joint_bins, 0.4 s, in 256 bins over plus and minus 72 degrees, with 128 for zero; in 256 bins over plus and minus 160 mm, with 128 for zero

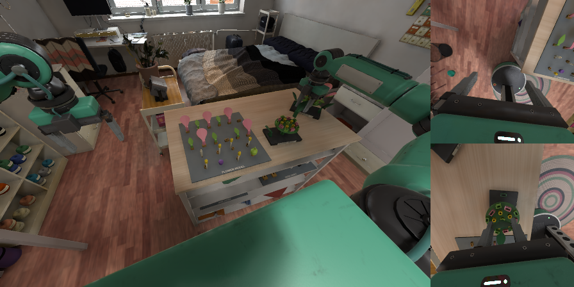R joints 89 81 -86 85 91 -93 89, 529 -629 1035, -1 2 -100, -100 -7 1, 39. L joints 103 46 -84 116 -76 100 -109, 502 192 1143, 0 0 -100, 0 -100 0, 110. Torso joints 660. Base. Camera 136 -20 1450, 60 -24 -76, -36 -93 1

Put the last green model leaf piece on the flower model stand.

126 131 128 118 127 129 136 68 128 128 128 128 128 128 128 255 128 128 128 128
